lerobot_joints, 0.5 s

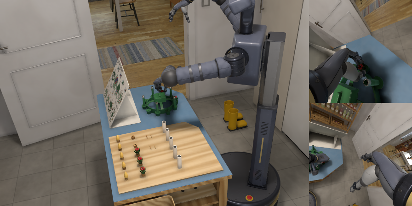R joints 125 45 -81 107 -89 97 -118, 477 -166 482, 0 0 -100, 100 0 0, 96, tips 15 -12 123, 21 106 124, 4 106 125, -13 107 122, -28 104 102. L joints 81 25 -107 96 43 -48 65, 558 12 52, 1 -1 -100, -88 47 -2, 24, tips 15 -29 124, 23 -67 124, 6 -67 124, -10 -42 56, -22 -42 51. Torso joints 744. Base. Camera -154 1746 1161, 35 -77 -54, -93 -36 -8
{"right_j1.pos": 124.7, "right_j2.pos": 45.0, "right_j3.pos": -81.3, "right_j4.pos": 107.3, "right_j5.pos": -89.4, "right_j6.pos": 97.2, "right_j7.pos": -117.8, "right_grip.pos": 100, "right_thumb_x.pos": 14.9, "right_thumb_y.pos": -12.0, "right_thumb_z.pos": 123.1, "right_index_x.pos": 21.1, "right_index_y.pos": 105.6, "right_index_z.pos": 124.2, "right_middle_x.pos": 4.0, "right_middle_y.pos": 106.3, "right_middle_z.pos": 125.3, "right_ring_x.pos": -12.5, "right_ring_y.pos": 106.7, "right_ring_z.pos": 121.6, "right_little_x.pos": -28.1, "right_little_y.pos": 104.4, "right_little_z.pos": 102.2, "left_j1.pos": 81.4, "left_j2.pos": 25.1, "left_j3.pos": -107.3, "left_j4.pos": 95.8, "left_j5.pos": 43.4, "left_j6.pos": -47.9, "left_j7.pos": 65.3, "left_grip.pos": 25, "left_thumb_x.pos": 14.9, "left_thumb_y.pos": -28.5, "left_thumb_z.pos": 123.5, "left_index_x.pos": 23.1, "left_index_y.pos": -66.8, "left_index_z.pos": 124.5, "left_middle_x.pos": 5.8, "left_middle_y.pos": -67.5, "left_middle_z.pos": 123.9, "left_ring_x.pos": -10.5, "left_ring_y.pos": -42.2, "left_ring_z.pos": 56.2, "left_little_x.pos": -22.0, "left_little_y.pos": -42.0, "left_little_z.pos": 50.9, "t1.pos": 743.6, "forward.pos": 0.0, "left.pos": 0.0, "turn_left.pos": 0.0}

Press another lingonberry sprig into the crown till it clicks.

{"right_j1.pos": 124.9, "right_j2.pos": 45.0, "right_j3.pos": -81.2, "right_j4.pos": 107.3, "right_j5.pos": -89.3, "right_j6.pos": 97.4, "right_j7.pos": -117.7, "right_grip.pos": 100, "right_thumb_x.pos": 14.9, "right_thumb_y.pos": -12.0, "right_thumb_z.pos": 123.1, "right_index_x.pos": 21.1, "right_index_y.pos": 105.6, "right_index_z.pos": 124.3, "right_middle_x.pos": 3.9, "right_middle_y.pos": 106.3, "right_middle_z.pos": 125.3, "right_ring_x.pos": -12.6, "right_ring_y.pos": 106.7, "right_ring_z.pos": 121.6, "right_little_x.pos": -28.1, "right_little_y.pos": 104.3, "right_little_z.pos": 102.2, "left_j1.pos": 83.0, "left_j2.pos": 25.3, "left_j3.pos": -108.2, "left_j4.pos": 96.8, "left_j5.pos": 44.7, "left_j6.pos": -48.2, "left_j7.pos": 65.7, "left_grip.pos": 10, "left_thumb_x.pos": 15.0, "left_thumb_y.pos": -35.5, "left_thumb_z.pos": 121.6, "left_index_x.pos": 23.1, "left_index_y.pos": -63.8, "left_index_z.pos": 123.5, "left_middle_x.pos": 5.8, "left_middle_y.pos": -64.6, "left_middle_z.pos": 122.9, "left_ring_x.pos": -10.7, "left_ring_y.pos": -42.4, "left_ring_z.pos": 56.1, "left_little_x.pos": -21.3, "left_little_y.pos": -41.2, "left_little_z.pos": 51.4, "t1.pos": 742.9, "forward.pos": -0.2, "left.pos": 0.0, "turn_left.pos": 0.0}
